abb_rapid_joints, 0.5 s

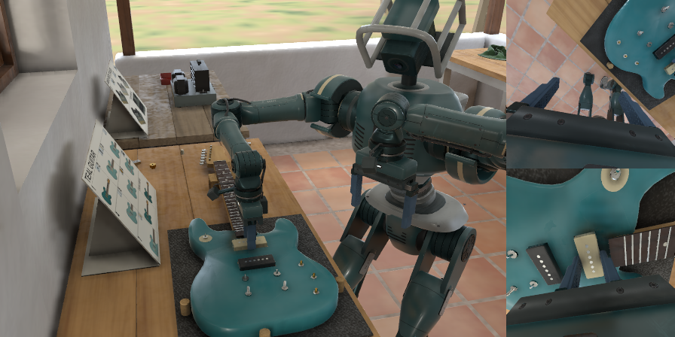R joints 87 37 -93 101 -93 85 -86, 458 -138 61, 0 1 -100, -50 -87 -1, 34. L joints 119 47 -95 114 -65 97 -112, 378 176 245, 0 0 -100, 0 -100 0, 110. Torso joints 349. Base. Camera 1145 659 745, -60 -68 -42, -75 67 -2
T_ROB_R: MoveAbsJ [87.3,37.4,-92.7,101.3,-92.8,85.3,-86.1], vmax, fine, tool0;
T_ROB_R: g_MoveTo 34.2;
T_ROB_L: MoveAbsJ [118.9,47.4,-95.2,114.4,-65.5,96.6,-112.4], vmax, fine, tool0;
T_ROB_L: g_MoveTo 110.0;
Set_torso [348.6];
Set_base [0.0,0.0,0.0];

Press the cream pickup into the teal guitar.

T_ROB_R: MoveAbsJ [87.5,37.3,-92.5,100.8,-92.2,85.9,-86.5], vmax, fine, tool0;
T_ROB_R: g_MoveTo 46.2;
T_ROB_L: MoveAbsJ [118.9,47.4,-95.3,114.5,-65.6,96.5,-112.3], vmax, fine, tool0;
Set_base [-0.2,-0.2,0.0];
